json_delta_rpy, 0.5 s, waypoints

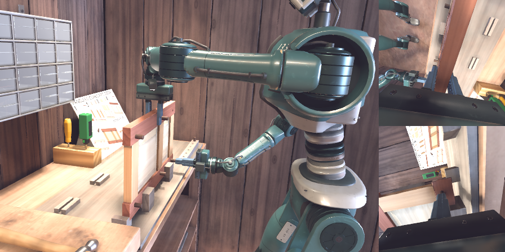R 447 -268 829, 100 -1 0, 0 0 -100, 0. L 494 -73 1035, 1 0 -100, 100 -1 1, 24. Base. Camera 191 906 1279, 18 -95 -24, -98 -20 5

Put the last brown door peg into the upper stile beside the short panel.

{"right": {"position": {"x": -10.2, "y": -0.9, "z": 0.6}, "rotation": {"roll": 0.0, "pitch": 0.1, "yaw": 0.0}, "grip": 0.27}, "left": {"position": {"x": 1.7, "y": -0.2, "z": -0.8}, "rotation": {"roll": 0.1, "pitch": 0.2, "yaw": 0.0}, "grip": 0.00}, "base": {"forward": 0.6, "left": 0.0, "turn_left": 0.1}}
